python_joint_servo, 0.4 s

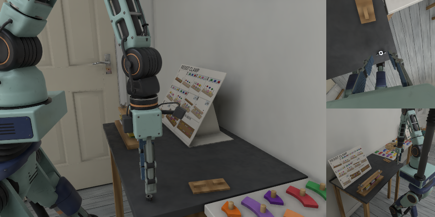R joints 16 33 -10 128 17 20 -49, 363 -161 60, 0 0 -100, 14 -99 0, 54. Torso joints 380. Base. Camera 355 -714 386, 9 96 -26, 99 -10 -3
arm.servo_j([0.287, 0.581, -0.183, 2.237, 0.295, 0.346, -0.863])
arm.gripper.move(0.054)
torso.move(0.380)
base.move(0.000, 0.000, 0.000)

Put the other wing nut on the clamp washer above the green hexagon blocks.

arm.servo_j([0.322, 0.654, -0.142, 2.223, 0.308, 0.279, -0.888])
